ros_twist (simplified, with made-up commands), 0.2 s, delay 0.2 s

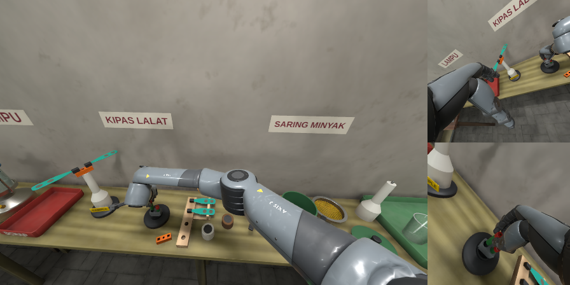R 637 152 114, 8 0 -100, 100 -2 8, 8, tips 17 35 123, 25 60 125, 6 59 124, -14 42 56. L 406 430 454, 0 0 -100, -100 0 0, 96, tips 17 13 122, 29 -106 123, 6 -107 125, -18 -107 121. Base. Camera 137 -23 697, 83 -23 -51, -26 -96 0

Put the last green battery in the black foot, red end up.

right_twist: {linear: {x: 0.002, y: 0.002, z: -0.031}, angular: {x: 0.00, y: 0.00, z: 0.00}}
right_gripper: {position: 0.000}
right_thumb: {thumb_x: 0.000, thumb_y: 0.000, thumb_z: 0.000}
right_index: {index_x: 0.000, index_y: 0.000, index_z: 0.000}
right_middle: {middle_x: 0.000, middle_y: 0.000, middle_z: 0.000}
right_ring: {ring_x: 0.000, ring_y: 0.000, ring_z: 0.000}
left_twist: {linear: {x: 0.000, y: 0.000, z: 0.000}, angular: {x: 0.00, y: 0.00, z: 0.00}}
left_gripper: {position: 0.096}
left_thumb: {thumb_x: 0.000, thumb_y: 0.000, thumb_z: 0.000}
left_index: {index_x: 0.000, index_y: 0.000, index_z: 0.000}
left_middle: {middle_x: 0.000, middle_y: 0.000, middle_z: 0.000}
left_ring: {ring_x: 0.000, ring_y: 0.000, ring_z: 0.000}
cmd_vel: {linear: {x: 0.000, y: 0.000}, angular: {z: 0.00}}
